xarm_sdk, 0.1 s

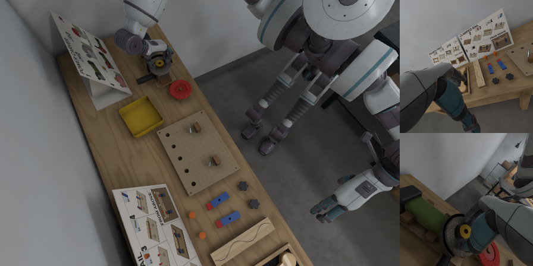R 536 -523 978, -2 -1 -100, -99 12 2, 50, tips 21 23 153, 33 93 155, 9 93 154. L 551 381 1122, 0 0 -100, -100 0 0, 119, tips 21 14 152, 30 -130 154, 6 -130 154. Base. Camera 925 154 1868, -28 -27 -92, -72 69 1
right.set_servo_cartesian([535.6, -523.2, 977.6, 179.0, -0.7, -96.6])
right.set_gripper_position(354)
right.move_thumb(21.3, 23.0, 152.8)
right.move_index(33.2, 93.0, 154.5)
right.move_middle(8.6, 92.8, 154.1)
left.set_servo_cartesian([550.5, 381.5, 1121.5, -180.0, 0.0, -90.0])
left.set_gripper_position(850)
left.move_thumb(21.4, 13.5, 151.9)
left.move_index(29.9, -129.6, 153.6)
left.move_middle(5.8, -130.1, 154.5)
base.move(0.0, 0.0, 0.0)

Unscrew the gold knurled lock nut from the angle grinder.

right.set_servo_cartesian([536.1, -524.0, 977.6, 178.6, 0.4, -126.6])
right.set_gripper_position(352)
right.move_thumb(21.5, 22.7, 152.8)
right.move_index(33.2, 92.9, 154.5)
left.set_servo_cartesian([550.0, 381.1, 1121.7, -180.0, 0.0, -90.0])
